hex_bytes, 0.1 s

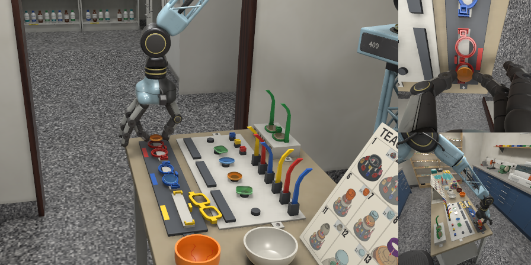R -110 585 1288, -1 100 0, -97 -1 -24, 33, tips 0 -29 176, 30 94 176, 0 27 178, -30 94 176. Base. Camera 630, 1 41 91, 100 -3 0

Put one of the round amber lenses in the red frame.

800800826800800800E14800800800800800800800800800800800800800800800
